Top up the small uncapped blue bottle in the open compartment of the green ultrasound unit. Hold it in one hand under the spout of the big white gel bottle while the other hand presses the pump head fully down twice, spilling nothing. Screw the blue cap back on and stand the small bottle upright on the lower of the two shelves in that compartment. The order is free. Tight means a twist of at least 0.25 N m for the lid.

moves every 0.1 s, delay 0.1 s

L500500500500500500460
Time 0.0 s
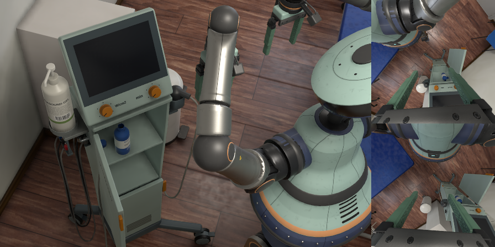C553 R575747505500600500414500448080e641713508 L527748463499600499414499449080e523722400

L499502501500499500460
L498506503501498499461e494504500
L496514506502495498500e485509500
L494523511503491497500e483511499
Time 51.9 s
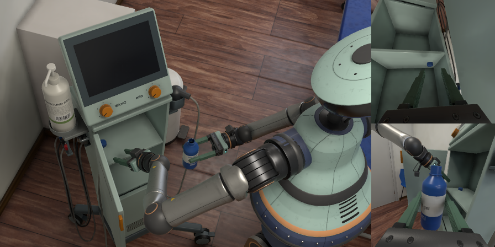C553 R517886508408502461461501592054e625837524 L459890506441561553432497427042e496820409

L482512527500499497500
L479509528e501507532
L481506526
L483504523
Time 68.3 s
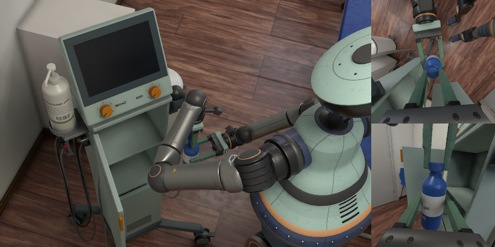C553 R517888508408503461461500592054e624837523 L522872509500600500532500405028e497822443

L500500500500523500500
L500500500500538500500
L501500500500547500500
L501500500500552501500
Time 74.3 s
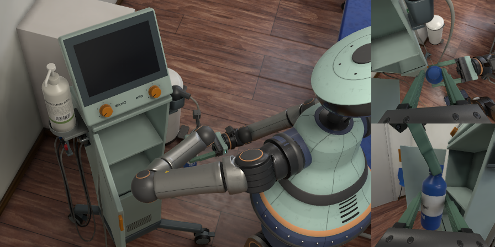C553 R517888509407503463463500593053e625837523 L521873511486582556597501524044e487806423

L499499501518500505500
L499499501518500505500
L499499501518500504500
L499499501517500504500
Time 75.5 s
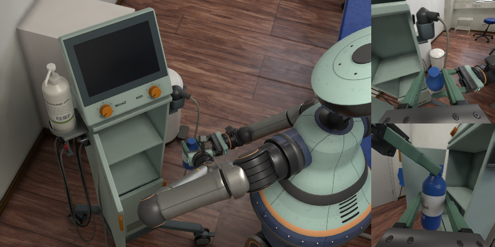C553 R517888509407503463463500593053e625837523 L521872511479551584597500524043e491813412

L501500502
L501500502500500500494
hold
L500500500500500500494
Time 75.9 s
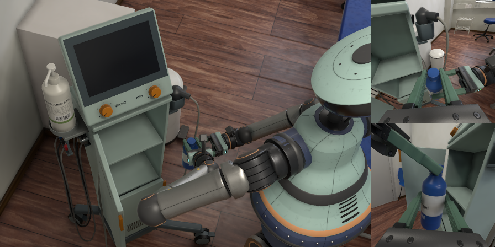C553 R517888509407503463463500593053e625837523 L521872512479551584597500524032e491813412

hold
L500500500500500500494
hold
hold
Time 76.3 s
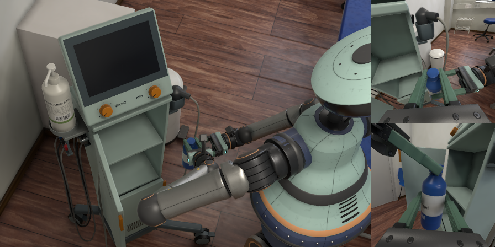C553 R517888509407503463463500593053e625837523 L521872512479550584597500524028e491813412

hold
hold
hold
L500501500
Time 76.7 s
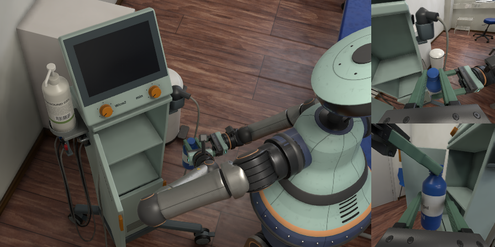C553 R517888509407503463463500593053e625837523 L521872512479551584597500524028e491813412

hold
hold
hold
R500499500500500500527
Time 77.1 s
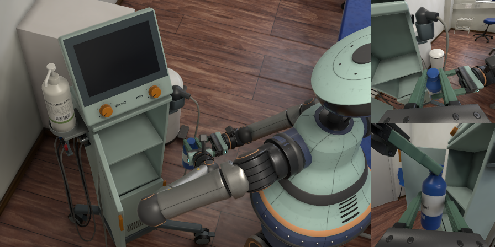C553 R517888509407503463463500593053e625837523 L521872512479550584597500524028e491813412

hold
R501501501500500500500
hold
hold
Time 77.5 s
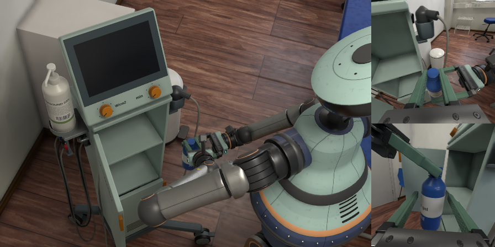C553 R517887509407502463463500593080e625837523 L521873512479551583597500524028e491813412

hold
R502500500
R505499502
R510499504
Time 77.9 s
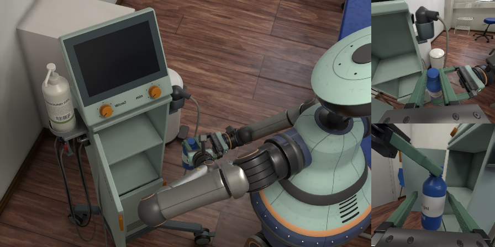C553 R518887509407502463463501593080e625837523 L521873512479551584597500524028e491813412

R516499507
R522500509 L500500500
R527500510 L499500500
R526500510 L496504500500499500500
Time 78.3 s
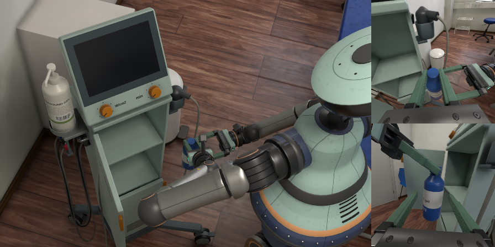C553 R525887512407503463463500593080e632838528 L521873512479551584597500524028e491813412

R522499509 L490509501500497500500
R516499506 L483517502500495500500
R509500503 L476524503500494500500
R504500501 L471530503500493500500
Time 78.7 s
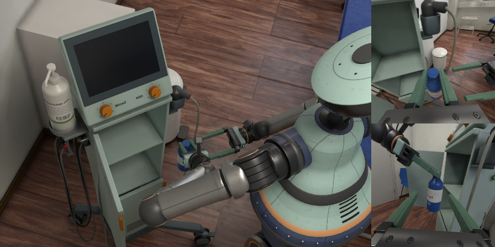C553 R534887516407503463463500593080e642837532 L515879513475551582596500529028e492815413

L467533503500491500500e505511509
R501500500 L466534503500490500500
L466535503500491500500
L469533503500491500500
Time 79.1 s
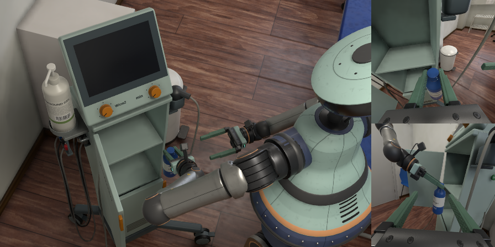C553 R535887516407502463463500593080e643837533 L501893514464551578591500541028e494820417

L473528502500492500500
L479520501500494500500
L486513500500496500500
L493507500
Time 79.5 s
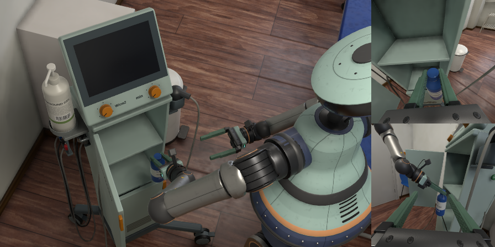C553 R535887516407502463463500593080e643837533 L490905515456551574586500551028e499827421

L497503500
hold
L501499500
hold
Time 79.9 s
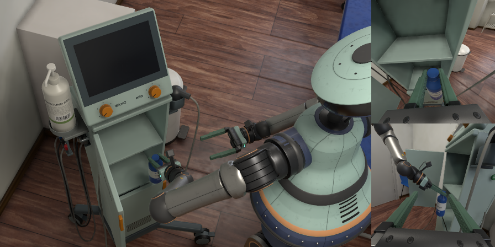C553 R535887516407502463463500593080e643837533 L489906516456551574586500551028e499827422

R500500500
hold
L500498500
hold
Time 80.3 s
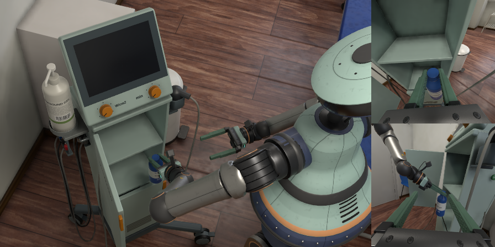C553 R535887516407502463463500593080e643837532 L490906515456551574586500551028e499827422

hold
hold
R500502500 L500501500
R500508500e498506502 L501508500e499508501
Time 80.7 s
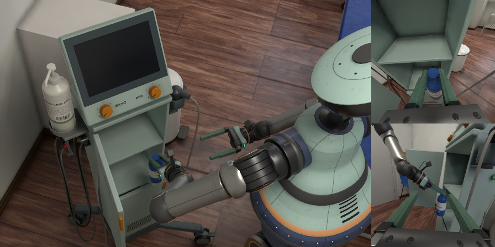C553 R535887516407502463463500593080e643837532 L489906516456551574586500551028e499827421

R500517500e498515502 L501516500e499516501
R500523500e498521500 L500522500e500522501
R500525500e497523497 L499524500e501523501
R500523499e499522498 L500523499e501522501
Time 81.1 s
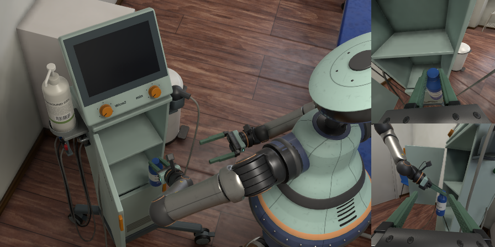C553 R535895516407502463463500593080e641843533 L490914516456551574586500551028e499833422

R500520500e500521500 L500520499e500520500
R500517500e502519502 L500516500e499519499
R500512500e504516505 L500510500e497515498
R500504500e503507504
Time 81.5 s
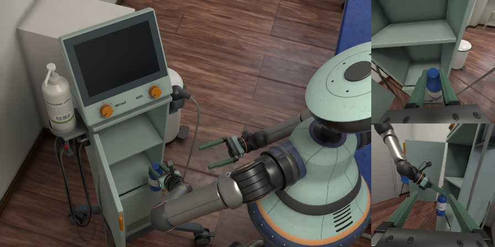C553 R534904516407502463463500593080e642853533 L490923516456551574586500551028e499844422

Re501501501
hold
hold
hold
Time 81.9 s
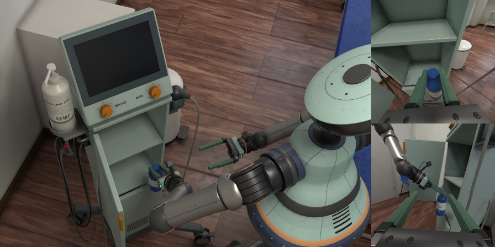C553 R534904516407502463463500593080e642854533 L489923516456551574586500551028e498844422

L497502501
L493504502
L487506507
L484507512
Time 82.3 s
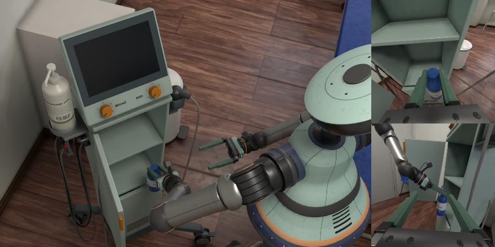C553 R534904516407502463463500593080e642854533 L487925517456551574586500551028e499845423

L482506519
L482505524
L482504528
L483503529
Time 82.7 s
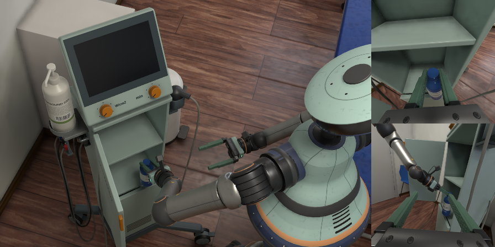C553 R534904516407502463463500593080e642854533 L479927525456551574586500551028e500846429

L486503526
L488505522500499500500
L491506515
L494505510
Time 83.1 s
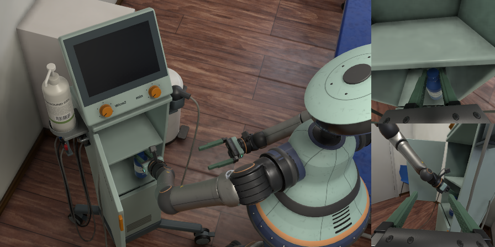C553 R534904516407502463463500593080e642854533 L473930536456551574586500551028e504849440

L497504505
L500503502
hold
hold
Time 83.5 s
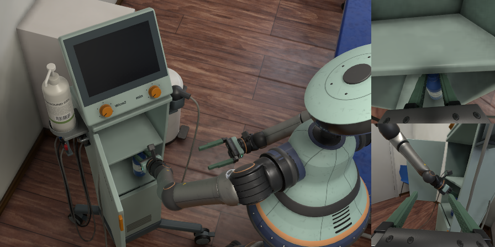C553 R534904516407502463463500593080e642854533 L472932538456551574586500551028e507851444

L500499500
hold
hold
hold
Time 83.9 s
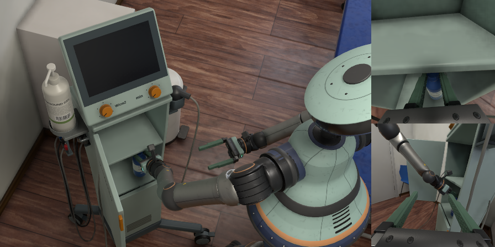C553 R534904516407502463463500593080e642854533 L472932538456551574586500551028e507851444

hold
L500498500
hold
hold
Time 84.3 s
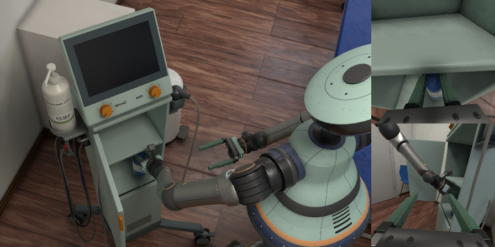C553 R534904516407502463463500593080e642854533 L472931538456551574586500551028e507851444

hold
L500500500
L500502500
L501504500
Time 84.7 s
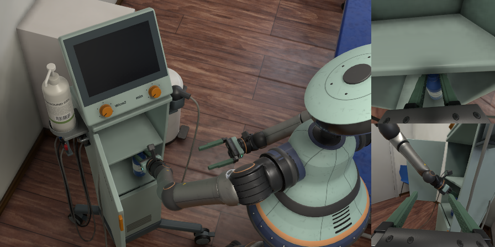C553 R534904516407502463463500593080e642854533 L472932538456551574586500551028e508851444

L501504500
L500504499
L500504499
L500504500
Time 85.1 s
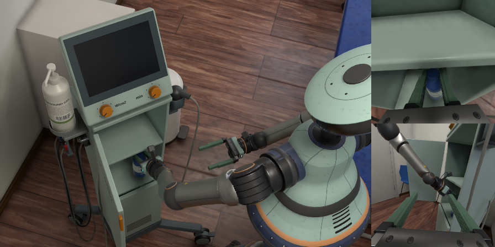C553 R534904516407502463463500593080e642854533 L472934538456551574586500551028e509852445

L500505500
L500500500
hold
L500500499
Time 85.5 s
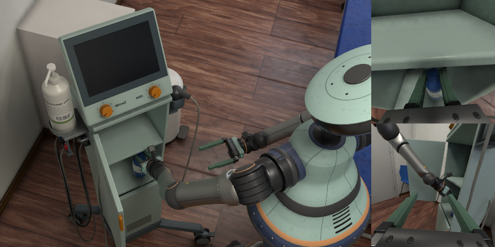C553 R534904516407502463463500593080e642854533 L472934539456551574586500551028e510852445

hold
hold
hold
L500500499500500500522
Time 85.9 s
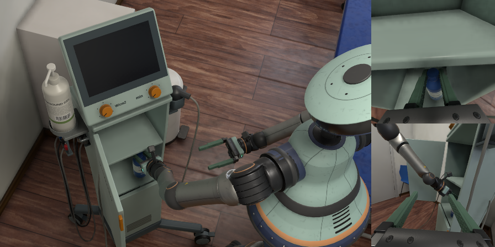C553 R535904516407502463463500593080e642854533 L472934538456551574586500551028e510852445

hold
hold
hold
hold
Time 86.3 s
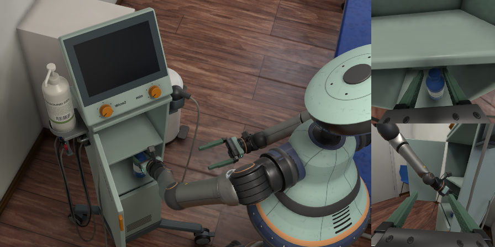C553 R535904516407502463463500593080e642854533 L472934538456551574586500551050e509852445

L501500498
L503499495
L507499489
L510498484
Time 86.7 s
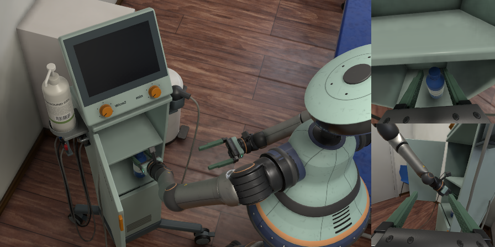C553 R535904516407502463463500593080e642854533 L473934537456551574586500551050e509852444

L513496478
L516495474
L517495472
L517495472
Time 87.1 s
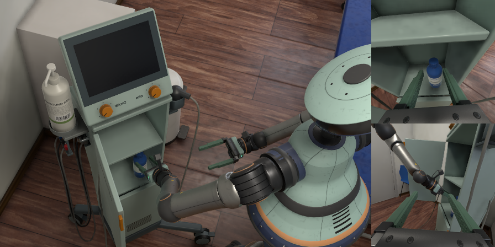C553 R535904516407502463463500593080e642854533 L480931525455551574586500552050e504850431

L515496475
L513497479
L509498485
L506499491
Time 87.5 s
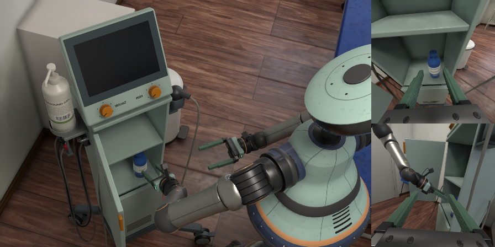C553 R535904516407502463463500593080e642854533 L486930516456551574586500551050e502849424

L502499496
hold
hold
hold
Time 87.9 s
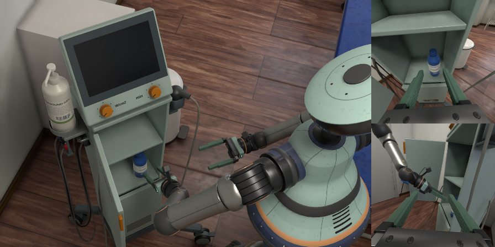C553 R534904516407502463463500593080e642854533 L487930515456551574586500552050e502848422

hold
hold
L500501500
hold
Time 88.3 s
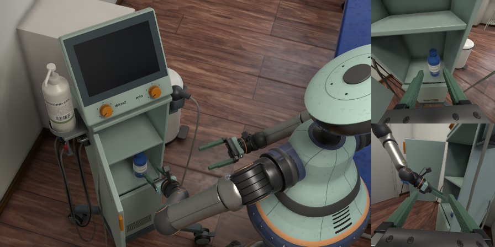C553 R535904516407502463463500593080e642854533 L486930515456551574586500551050e502848422

hold
hold
hold
hold
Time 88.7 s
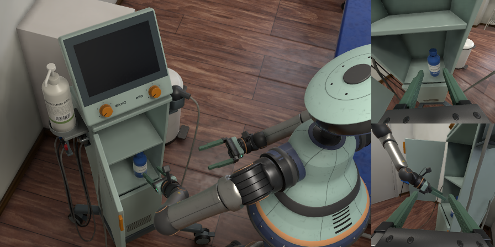C553 R535904516407502463463500593080e642854533 L487930515456551574586500551050e502848422

hold
hold
hold
hold
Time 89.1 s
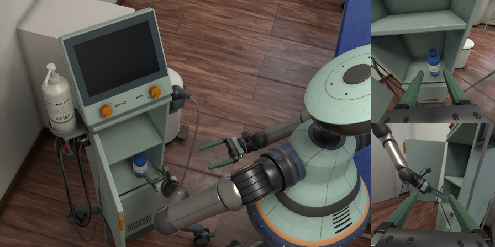C553 R535904516407502463463500593080e642854533 L487930515456551574586500551050e502848422

hold
hold
hold
hold
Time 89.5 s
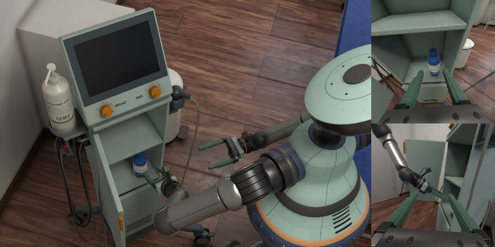C553 R535904516407502463463500593080e642854533 L487930515456551574586500551050e502848422

hold
hold
hold
hold
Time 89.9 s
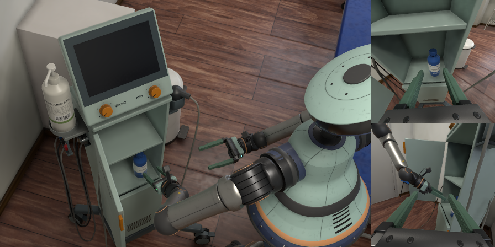C553 R535904516407502463463500593080e642854533 L487930515456551574586500551050e502848422

done
